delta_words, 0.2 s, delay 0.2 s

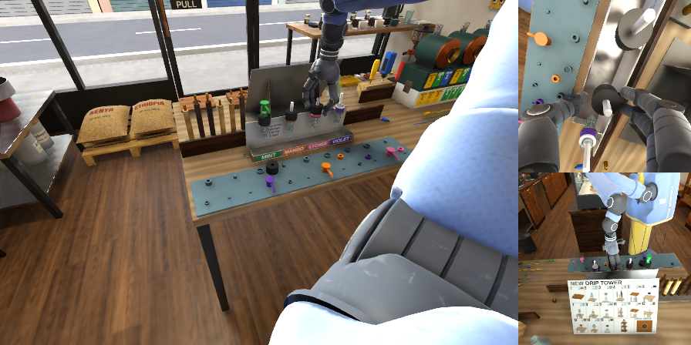R 227 408 848, -3 100 2, -60 -4 80, 52, tips 0 -38 176, 15 36 178, -15 36 178. Base. Camera 1373, 0 66 75, 100 0 0

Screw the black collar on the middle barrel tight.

R right 1 away 2 ccw 47 open 1t500499500i500500500m500500500 B500500500
